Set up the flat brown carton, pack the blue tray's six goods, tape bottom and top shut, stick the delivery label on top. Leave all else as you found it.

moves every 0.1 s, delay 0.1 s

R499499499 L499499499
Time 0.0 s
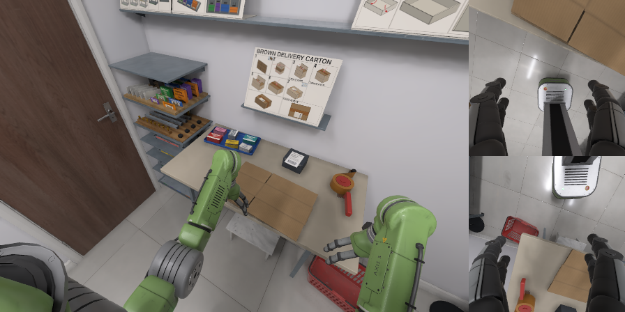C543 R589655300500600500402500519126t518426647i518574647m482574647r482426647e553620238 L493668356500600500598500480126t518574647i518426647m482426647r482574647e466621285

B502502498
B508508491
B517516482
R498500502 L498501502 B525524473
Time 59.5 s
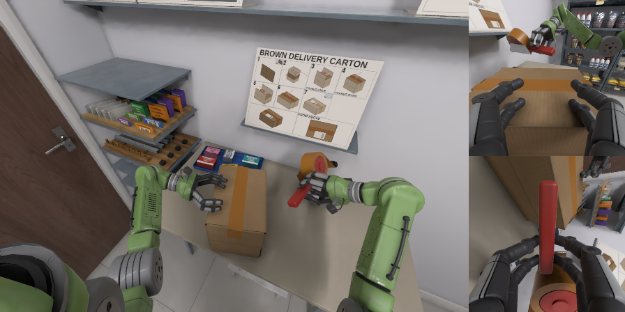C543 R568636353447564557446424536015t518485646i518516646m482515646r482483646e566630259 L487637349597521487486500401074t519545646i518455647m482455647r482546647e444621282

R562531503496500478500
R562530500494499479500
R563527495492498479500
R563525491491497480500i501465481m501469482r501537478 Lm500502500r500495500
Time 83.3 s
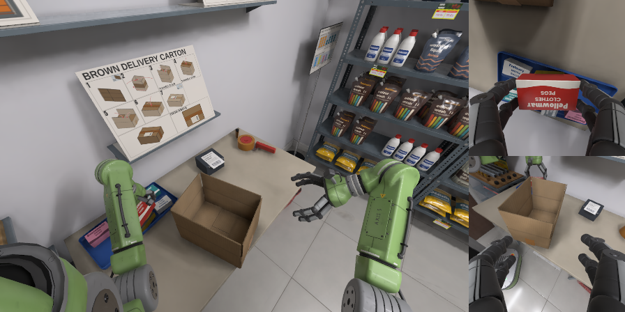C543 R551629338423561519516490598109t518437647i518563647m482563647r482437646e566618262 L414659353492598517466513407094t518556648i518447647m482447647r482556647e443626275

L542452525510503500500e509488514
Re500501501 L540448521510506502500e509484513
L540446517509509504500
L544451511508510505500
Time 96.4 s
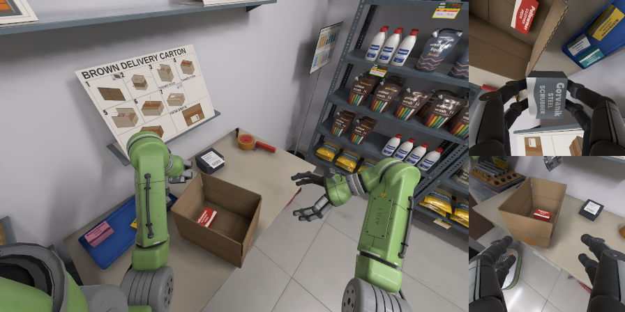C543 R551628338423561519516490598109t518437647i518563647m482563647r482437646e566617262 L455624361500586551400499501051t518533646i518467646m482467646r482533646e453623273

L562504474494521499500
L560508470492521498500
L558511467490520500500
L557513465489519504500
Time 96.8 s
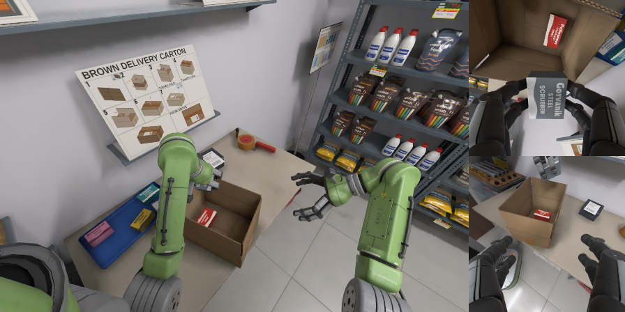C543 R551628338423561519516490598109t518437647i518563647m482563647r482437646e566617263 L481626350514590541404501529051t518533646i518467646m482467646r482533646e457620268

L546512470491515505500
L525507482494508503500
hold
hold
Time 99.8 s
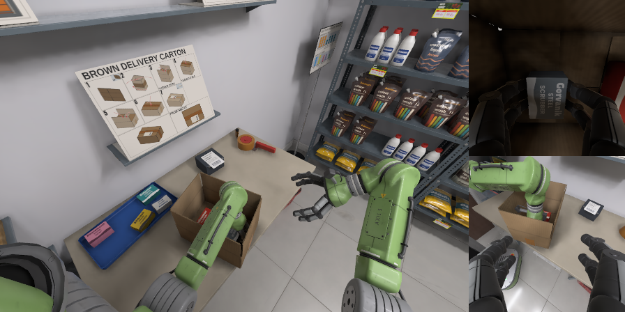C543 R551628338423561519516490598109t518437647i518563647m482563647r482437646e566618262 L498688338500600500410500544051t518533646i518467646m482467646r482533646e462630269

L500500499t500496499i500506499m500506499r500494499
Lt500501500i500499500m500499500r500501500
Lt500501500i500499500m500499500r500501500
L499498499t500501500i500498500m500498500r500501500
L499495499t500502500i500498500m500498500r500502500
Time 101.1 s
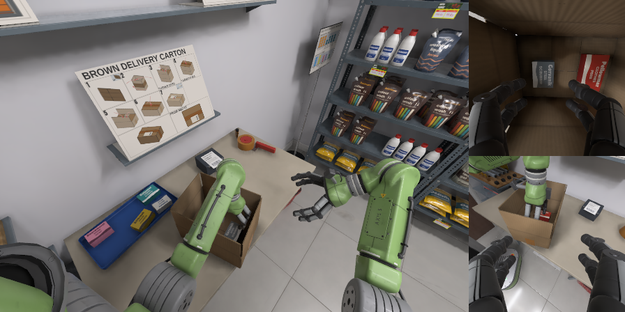C543 R551629338423561519516490598109t518437647i518563647m482563647r482437646e566618262 L496658340502600503410500544068t518542646i518458646m482458646r482542646e462616272

L497446497513500494500
L497448496516500492500
L498452497517500492500
L499469498511500494500
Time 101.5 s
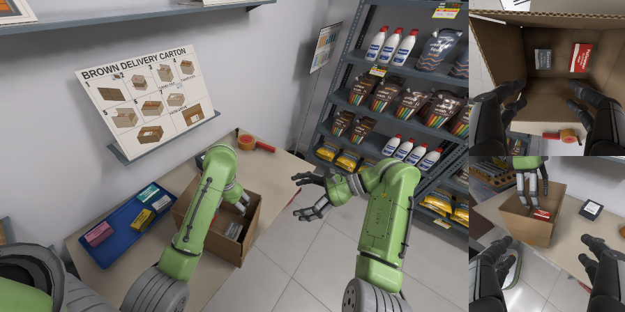C543 R551628338423561519516490598109t518437647i518563647m482563647r482437646e566617262 L495636340511597522410500544068t518542646i518458646m482458646r482542646e459615266

L499488499504500498500
hold
L500500500
hold
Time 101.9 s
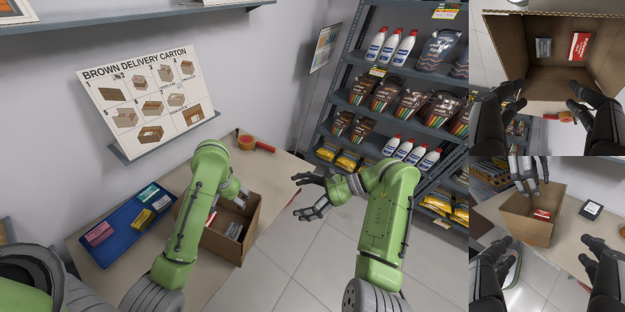C543 R551628339423561519516490598109t518437647i518563647m482563647r482437646e566617263 L496631341514595529410500544068t518542646i518458646m482458646r482542646e459615265

hold
hold
L499499498
hold
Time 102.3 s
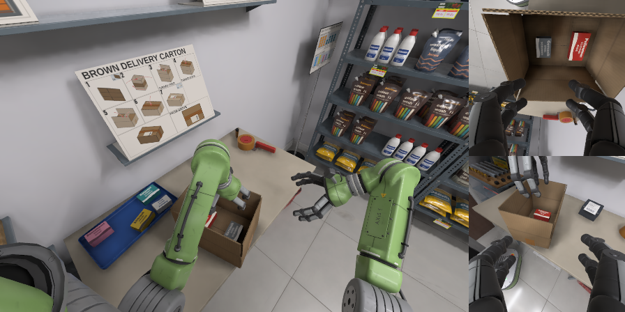C543 R551628338423561519516490598109t518437647i518563647m482563647r482437646e566617263 L496631340514595529410500544068t518542646i518458646m482458646r482542646e459615265

hold
L476499512504495500500t500502500i500498500m500498500r500502500
L453498525507490499500t500508500i500492500m500492500r500508500
L440498531507487499500t500513500i500487500m500487500r500513500
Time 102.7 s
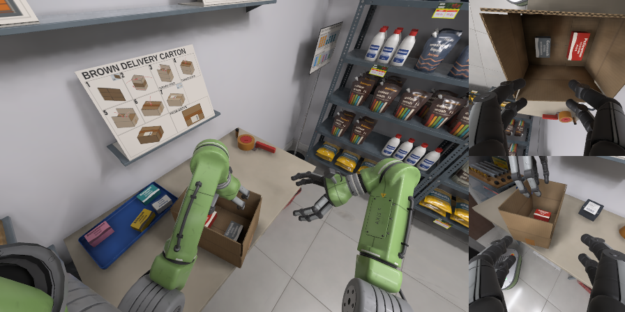C543 R551628338423561519516490598109t518437647i518563647m482563647r482437646e565617263 L489630344513594532408499540070t518543646i518457646m482457646r482543646e457617265

L439499532506487500500t500516500i500484500m500484500r500516500
L438499530505486500500m500488500r500512500
L438498527505484501500
L436498520504482501500
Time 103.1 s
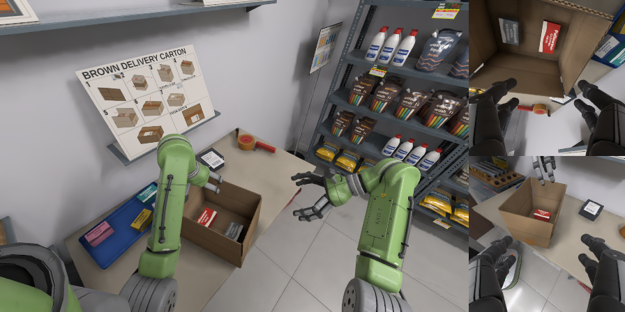C543 R551628338423561519516490598109t518437647i518563647m482563647r482437646e566617262 L465630357508591541402498522103t518560646i518441647m482441647r482559647e453619270

L434499514502481501500
L434504505500479501500
L434508498498477501500
L435515491496477501500
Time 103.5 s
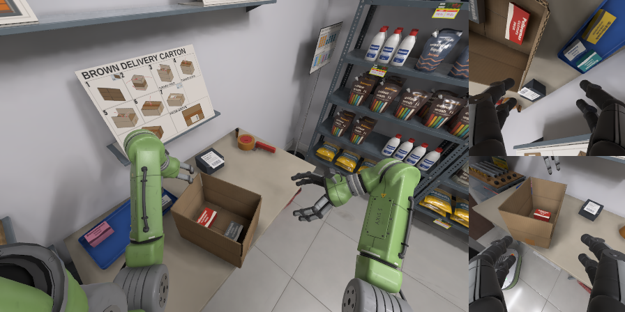C543 R551628338423561519516490598109t518437647i518563647m482563647r482437646e566617262 L438631363495590543400498494104t518560646i518440646m482440647r482560647e448618273

L437521488494478501500
L440527485492480500500
L443531484491481499500
L444535482490481498500
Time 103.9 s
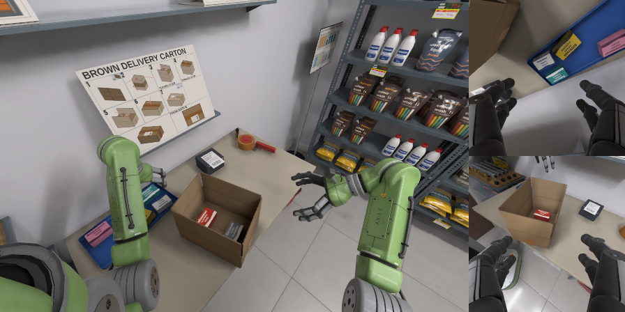C543 R551628338423561519516490598109t518437647i518563647m482563647r482437646e566617262 L412640358485594531406496466104t518560646i518440646m482440647r482560647e442619275

L445536481490482498500
L445535480489482497500
L445534479490482497500
L445534478490481496500
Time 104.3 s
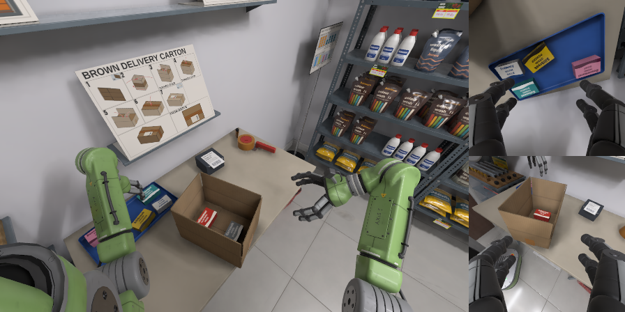C543 R551628338423561519516490598109t518437647i518563647m482563647r482437646e566617262 L389655351484598512418493444104t518560646i518440646m482440647r482560647e434618280

L445534477490481496500
L445533476490481496500
L450530476492483496500
L468519484495489497500
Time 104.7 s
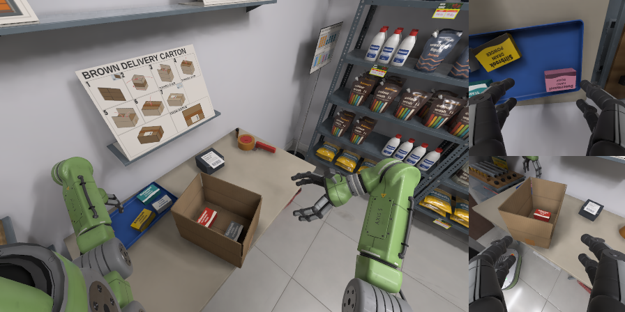C543 R551628338423561519516490598109t518437647i518563647m482563647r482437646e566617262 L367669341490599494435489425104t518560646i518440646m482440647r482560647e420616286

L488506493
hold
hold
L502499498
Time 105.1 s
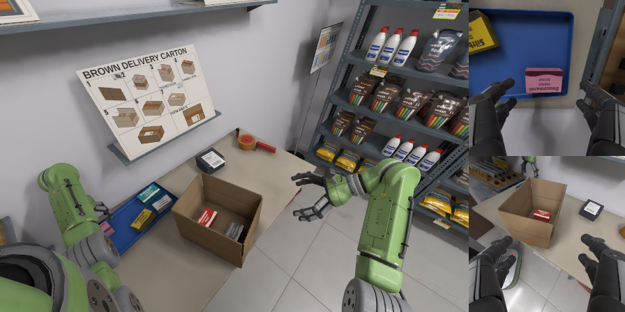C543 R551628338423561519516490598109t518437647i518563647m482563647r482437646e566617262 L362673339493599490439488422104t518560646i518440646m482440647r482560647e418615287

hold
L500507499
L501519500
L502526500
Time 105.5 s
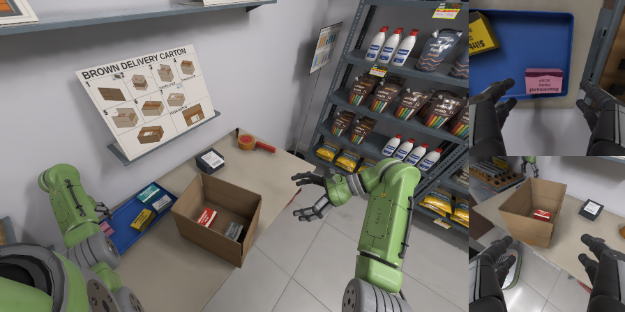C543 R551628338423561519516490598109t518437647i518563647m482563647r482437646e566617262 L362675338493599490439488422104t518560646i518440646m482440647r482560647e418616287

L502524499
L501520499
L501519499
L501514498
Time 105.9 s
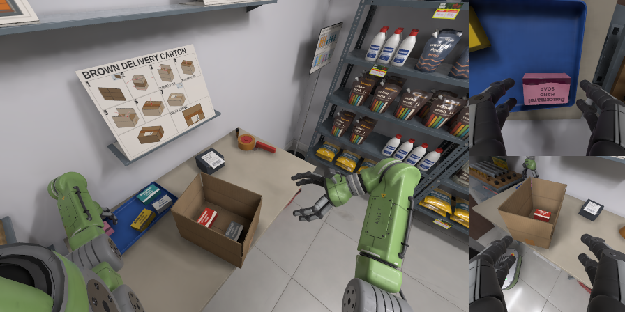C543 R551628338423561519516490598109t518437647i518563647m482563647r482437646e566617262 L362685339493599490439488422104t518560646i518440646m482440647r482560647e418620287

L501507498
hold
hold
hold
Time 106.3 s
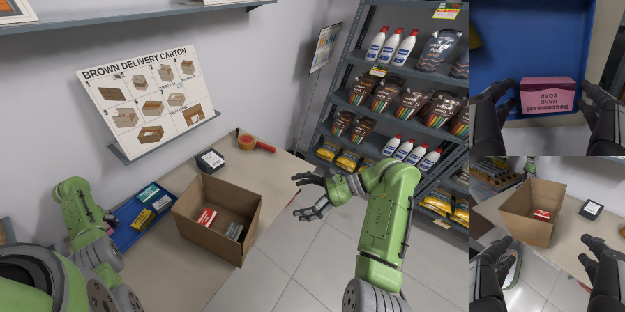C543 R551628338423561519516490598109t518437647i518563647m482563647r482437646e566617262 L362688338493599490439488422104t518560646i518440646m482440647r482560647e418621287

hold
hold
L501498500
hold
L501498500
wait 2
L501499499t500495500i500503500m500503500r500497500
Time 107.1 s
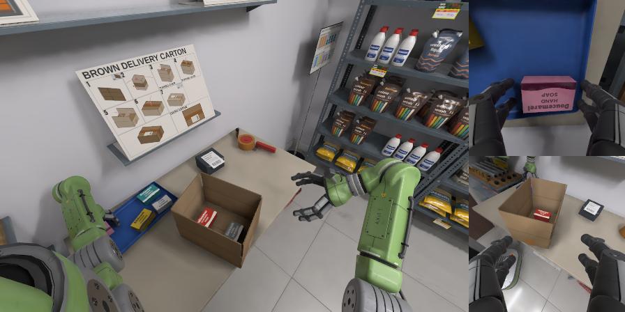C543 R551628338423561519516490598109t518437647i518563647m482563647r482437646e566617262 L362688339493599490439488422104t518560646i518440646m482440647r482560647e418620287

Lt500490500i500509500m500508500r500492500
Lt500487500i500513500m500512500r500488500
Li500512500m500512500r500488500
Lt500507500i500506500m500505500r500495500
Li500500501m500501500r500499500
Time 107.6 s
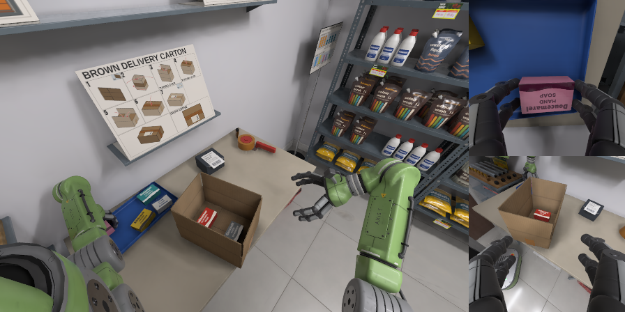C543 R551628338423561519516490598109t518437647i518563647m482563647r482437646e566617262 L362688339493599490439488422082t518549646i518451646m482451647r482549647e418620287

Lt500496501i500516500m500515500r500485500
Lt500479500i500532496m500531496r500468496
Lt500470498i500543490m500542491r500456491
Li500540490r500456491
